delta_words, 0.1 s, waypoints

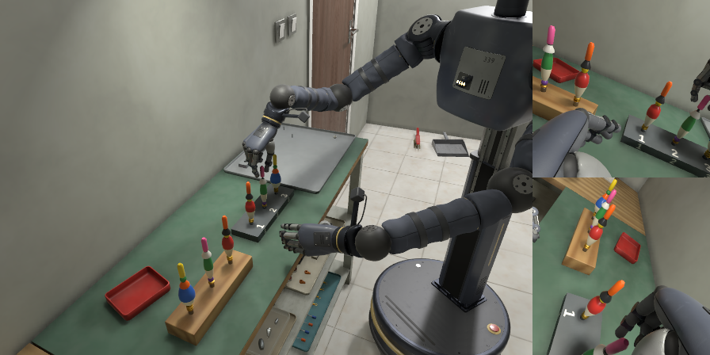R -43 594 969, -2 100 -2, -73 -3 -68, 11, tips 15 28 124, 15 66 126, 7 43 68, -10 41 61, -22 39 55. L 72 644 763, -9 54 84, 100 4 8, 96, tips 15 12 123, 21 -106 124, 4 -106 125, -12 -107 122, -28 -104 102. Base. Camera 755, -3 54 84, 100 5 0

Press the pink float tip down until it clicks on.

R up 4 tipaway 0 open 1t500499500i499500499m499500505r500499505l501500502 L right 0 B500500500
